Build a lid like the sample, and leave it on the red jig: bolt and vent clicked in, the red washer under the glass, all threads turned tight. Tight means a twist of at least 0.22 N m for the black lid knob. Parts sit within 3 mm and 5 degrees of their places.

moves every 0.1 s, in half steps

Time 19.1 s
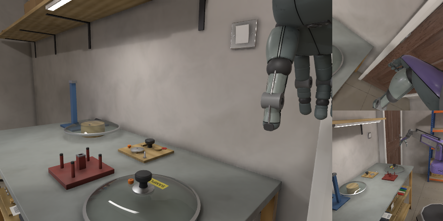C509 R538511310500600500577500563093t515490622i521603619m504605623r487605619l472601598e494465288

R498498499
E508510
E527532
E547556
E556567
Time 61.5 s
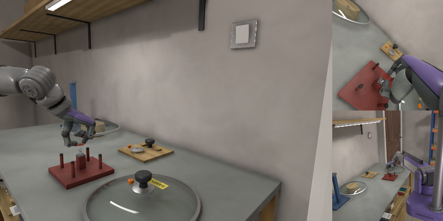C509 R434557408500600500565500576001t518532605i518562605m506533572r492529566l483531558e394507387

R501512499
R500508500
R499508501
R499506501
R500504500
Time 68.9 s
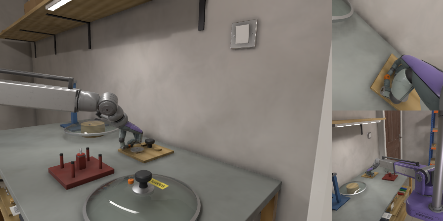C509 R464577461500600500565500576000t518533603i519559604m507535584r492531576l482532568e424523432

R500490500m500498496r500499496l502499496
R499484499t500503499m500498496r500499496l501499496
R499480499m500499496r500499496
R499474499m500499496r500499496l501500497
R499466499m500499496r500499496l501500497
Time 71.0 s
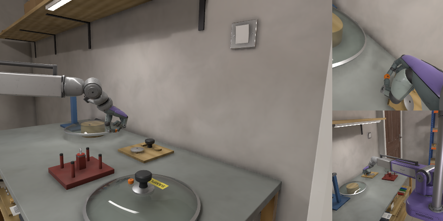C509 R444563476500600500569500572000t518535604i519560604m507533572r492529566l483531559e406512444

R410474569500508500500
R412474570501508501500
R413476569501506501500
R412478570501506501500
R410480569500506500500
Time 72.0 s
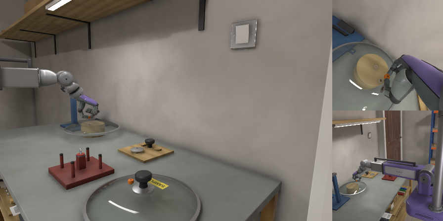C509 R404556508500600500577500563000t518535604i519560604m507533572r492529566l483531559e366505472

R487500510
hold
hold
hold
hold
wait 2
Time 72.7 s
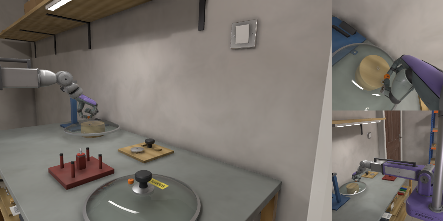C509 R404556509500600500577500564000t518535604i519560604m507533572r492529566l483531559e365506473

R502498521500502500500
R506500542
R508500552t499502498i501495497r499501498
R508498544
R505498527
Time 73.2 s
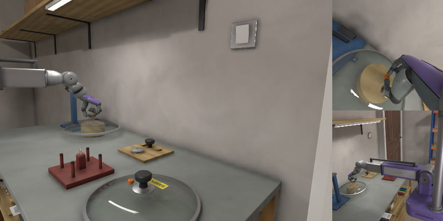C509 R405556519500600500578500563000t518535604i519560604m507533572r492529566l483531558e367506481

hold
R499498499
hold
hold
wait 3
R500510497
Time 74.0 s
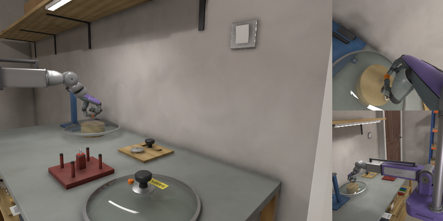C509 R405556520500600500578500563000t518535604i519560604m507533572r492529566l483531558e367506483

R500522497
R500526497
R500522497
R500516497
R500510497
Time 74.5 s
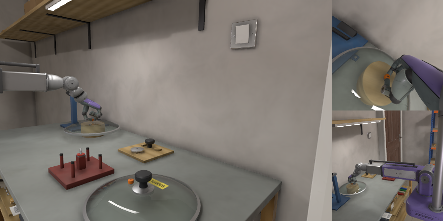C509 R405562519500600500578500563000t518535604i519560604m507533572r492529566l483531558e367510482

R499508499
R499508499
hold
hold
hold
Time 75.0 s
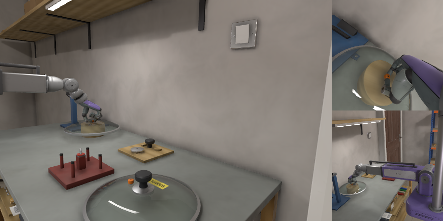C509 R405564519500600500578500563000t518536603i519560604m507533572r492529566l483531558e367512482

Rt500501500i500497499r500500499
Rt500500501i500500501r500500499l500500499
Rt500499500i500501500r499500500l500500499
Rr499500500l500500501
Rt500498500i500500499r500500501l500500501
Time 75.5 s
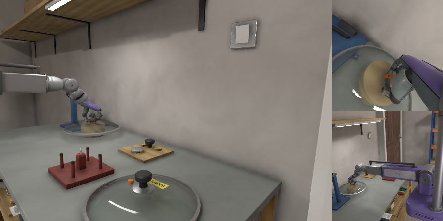C509 R405564519500600500578500563000t517535603i519562605m507533572r491529566l482531558e367512482

Rt500498500i500501500r501500500
Rt500494501i500505500m500500501
Rt500493501i499508501m500501507r500500504l501500504
Rt500495501i498508501m500502509r500500506l501499507
Rt500498500i498506501m500503509r500499506l500501508
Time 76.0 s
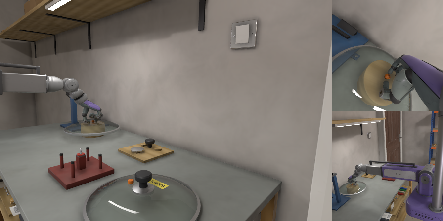C509 R405564519500600500578500563008t518528604i518568605m507534578r492529570l483531562e367512482

R501496499i498504501m499502507r500500505l500500503
R501492499i499502501m499501505r499501503l500501502
R501488499i499500501m500501504l500501502
R501482501i500497500r499502503l500501505
R507482510r500501502
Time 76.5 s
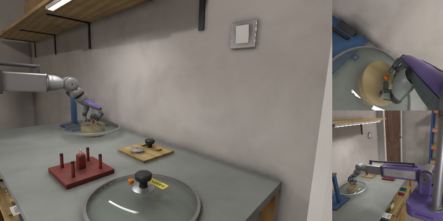C509 R406562520500600500578500563011t518527604i517571606m507536586r491530576l482532567e367510483

R513488518r500501502
R517496520
R511500514i500499499
R507504507
R501510501
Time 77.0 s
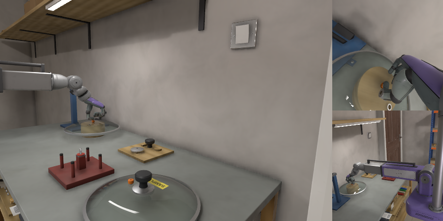C509 R409561524500600500578500563010t517527604i517568605m507536587r491531579l482532570e371509487

R500516500
R500520500
R500526500
R503530500
R503534500
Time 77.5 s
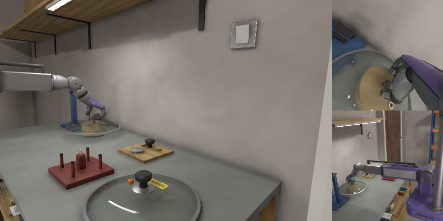C509 R408562523499600500578500563007t516530599i517568605m507536587r491531579l482532570e371511487

R503536500t502497506
R503536503t502496507
R503536506t502494508
Rt502493509
R504504501500500500500t503491510
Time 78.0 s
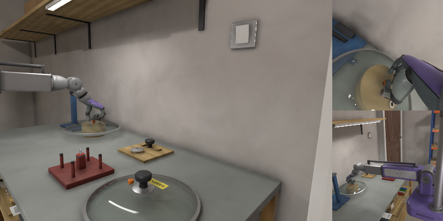C509 R408562523499600500578501563006t516531598i517568605m507536587r491531579l482532570e371511487

Rt503490511
Rt503491510
Rt503493508
hold
R499512499
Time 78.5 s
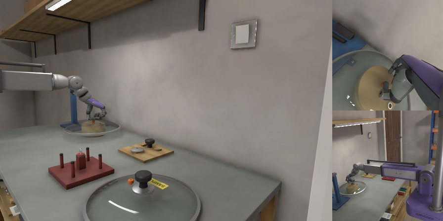C509 R409561524499600500578501563010t518527605i517568605m507536587r491531579l482532570e371510487

R499510499
R499508499
R499508499
R499506499t502493504
R499506499
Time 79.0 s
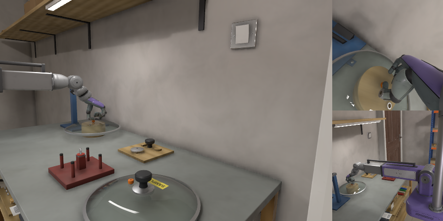C509 R409561524499600500578501563010t518527606i517568605m507536587r491531579l482532570e371509487

R499504499
Rt501494503
R500502497t501495502
R500500497t501496501
hold
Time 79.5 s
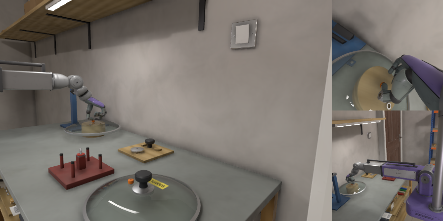C509 R409560524499600500578501563015t518522608i517568605m507536587r491531579l482532570e371509487

Rt500500499
Rt500502498
R499496499t500503498
R497492497500500497500t499503498
R493492490t499504498
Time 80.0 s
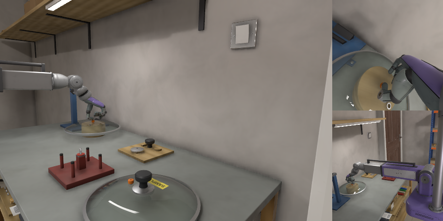C509 R409560523500600500578500563013t518524605i517568605m507536587r491531579l482532570e371509487

R487496485
R484498482
R486500483
hold
hold
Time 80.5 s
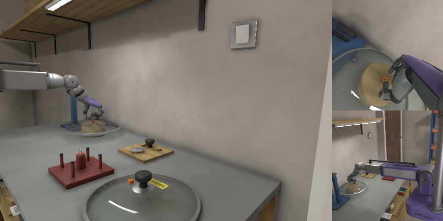C509 R406560520500600500578500563010t518527604i517568605m507536587r491531579l482532570e367509483

hold
hold
hold
R499498499500488497500
R497496500500474492500
R496496499498460487500
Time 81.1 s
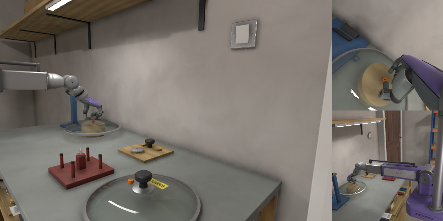C509 R406560521503600500572498569010t518527604i517568605m507536587r491531579l482532570e368509482

R497496497498452484500
R497496497498446482500
R496496499500442480500
R494498497500438480500
R496498496497438480500
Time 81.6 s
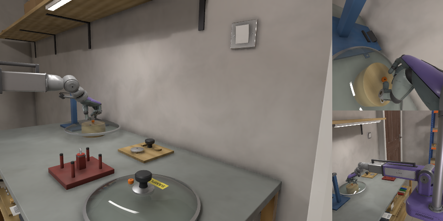C509 R405559521518598503531491595010t518527604i517568605m507536587r491531579l482532570e371510476

R497496497497438480500
R497496497498440479500
R499496496500440480500
R496498496498440482500
R499498496498444482500
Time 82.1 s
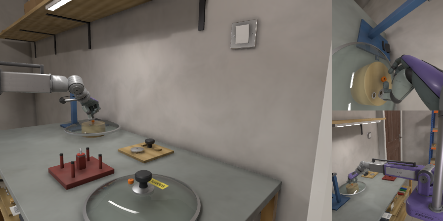C509 R405559521531594515477492597010t518527604i517568605m507536587r491531579l482532570e378511473

R499498496497450483500
R500500497498460487500
R501502499500472492500
R503508500499486496500
R504514501
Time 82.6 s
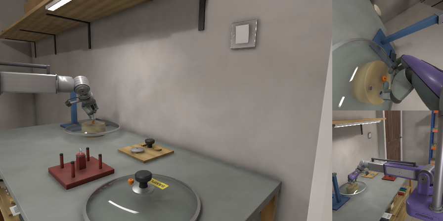C509 R405559521535591524448498585010t518527604i517568605m507536587r491531579l482532570e384512473

R506516503500500500500
R506516503
R504512501
R503508500
hold
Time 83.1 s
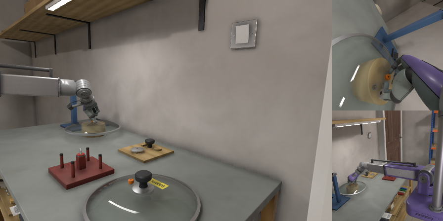C509 R406563522535591524448497585010t518527604i518568605m507536587r491531579l482532570e385515474

hold
Ri500500501
hold
hold
Ri500501501
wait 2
Rt500503500i500497500
Rt500505500i501495500
hold
Ri501495499
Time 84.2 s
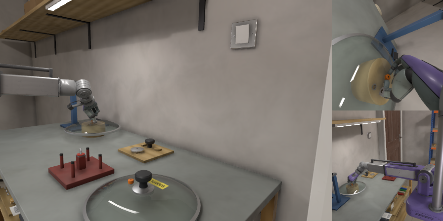C509 R406563522535591524448497585004t518531604i518564605m507536587r491531579l482532570e385515474

Rt500502500i500495499
Ri500495499
Rt500502500i501496499
Rt500499500i500499500
Rt500501499i500498499m500499498r500499497l500500499
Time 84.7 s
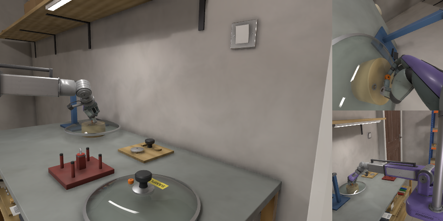C509 R406563522535591524448498585001t517532604i519560604m507536587r491531579l482532570e385515474

Rt501502498i501497498m500498496r500499496l501499496
R499498499t501504498i501496498m500498496r500499496
R497494497m500498496r500499496l501499496
R496488496m500498496r500499496l501499496
R494482494t499500500i500497499m500498496r500499496l501500497
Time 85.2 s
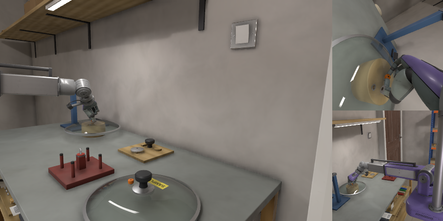C509 R406562521535591524448498585000t518535603i519560604m507533580r491530573l483531564e385514474

R494478494m500499496r500499496
R494476494m500500498r500500497
R494476494m500501499l500500501
R496478496
R497484497
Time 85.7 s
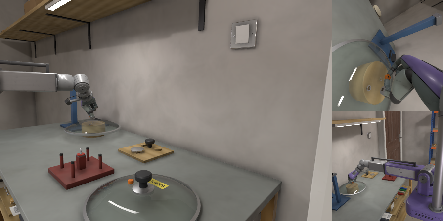C509 R405557521535591524448498585000t517534604i519560604m507533578r492529571l483531562e384510473

hold
hold
hold
R500498492499508507500
R501496487496520513500
R504492482495530520500
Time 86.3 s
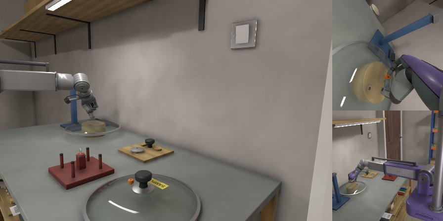C509 R405556519532592521453496588000t517534604i519560604m507534578r492529571l483531562e383509472

R505492477492538526500
R505492472492546531500
R507492470490548533500
R507494470490546530500
R507498473492542528500
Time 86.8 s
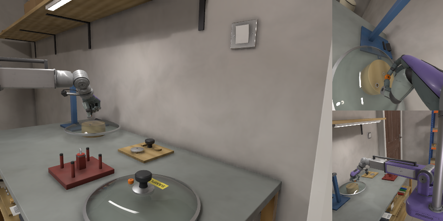C509 R406555512512599505491496600000t517534604i519560604m507534578r492529571l483531562e385506469

R504502479493534521500
R504506484496526516500
R501504490497514509500
hold
hold
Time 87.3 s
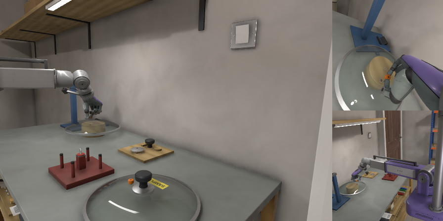C509 R406556509500600500510500599000t517534604i519560604m507534578r492529571l483531562e385506468

hold
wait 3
R500510500
R500522500
R500526500
R499522499
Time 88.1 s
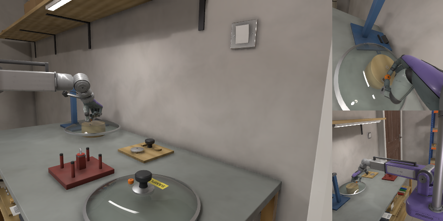C509 R406561509500600500510500599000t517534604i519560604m507534578r492529571l483531562e385509468

R499516499
R499512499
R501508499
R501506499
hold
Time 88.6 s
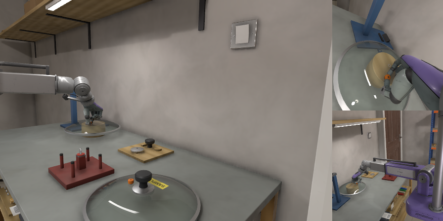C509 R406564509500600500510500599000t517534604i519560604m507534578r492529571l483531562e386512468

R499500499
hold
hold
Ri500499500r500500499
Ri500501500r500499500l501500500
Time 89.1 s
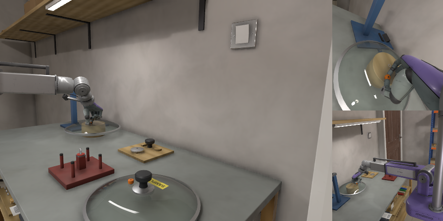C509 R406564509500600500510500599000t517534604i519560604m507534578r492529571l483531562e386512468

Rt500499500r500500499l500500499
Rr500500499l499500500
Rt500498500i500501500r500501500l500500501
Rt500498500l500500501
Rt500494501i499505501
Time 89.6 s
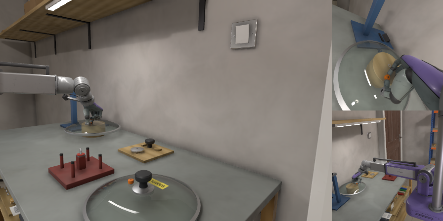C509 R406564509500600500510500599001t517531604i519562604m507534578r492530571l483530562e386512468

Ri499506501m500501503r500501503l500501502
Rt500497500i499506501m500501505l500501504
Ri499505501m500501506r500501503l500501504
R499496499i499504501m499501505r500501504l500501506
R499492499l500501502
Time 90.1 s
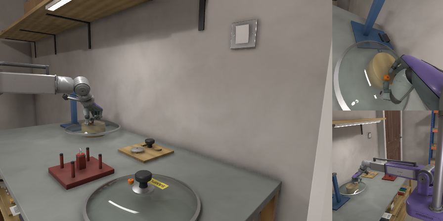C509 R406563509500600500510500599010t517527604i517569605m506535584r492531576l482532568e386512468

R500488500m499501503l500501502
R500482503i500499500m500501502l500501502
R499482510
R499488521
R499496524
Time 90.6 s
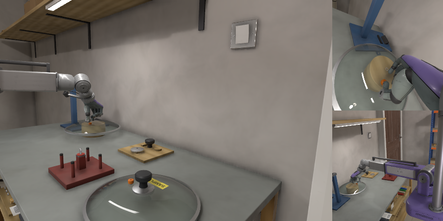C509 R406560512500600500510500599010t517527604i517569606m506536586r492532578l482533570e386509470

R499502518l500500501
R497506509
R497510503
R499512499
R499514499
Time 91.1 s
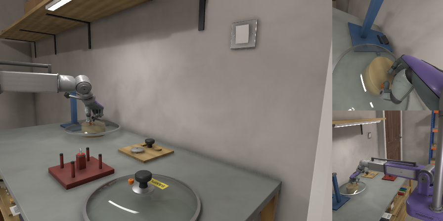C509 R406562514500600500510500599009t517528602i517569606m506536587r492532578l482532570e386511473

R500520500
R500524500t501499503
R501528501
R501530501t501498506
R501530501t501496507
